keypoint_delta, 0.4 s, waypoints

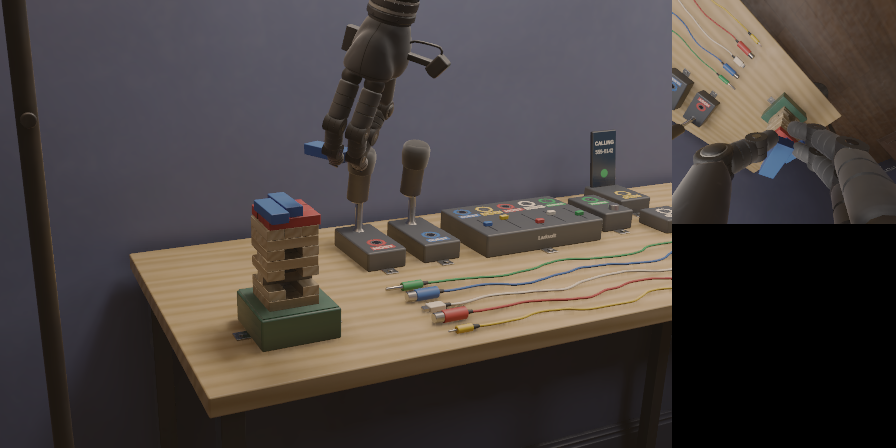R 26 249 1055, -22 96 18, -43 7 -90, 13, tips 0 -19 176, 15 14 176, -15 21 179. Base. Camera 532, 0 31 95, 100 0 0

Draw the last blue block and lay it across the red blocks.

R462503492513501501514499531t500507497i500500500m500488496
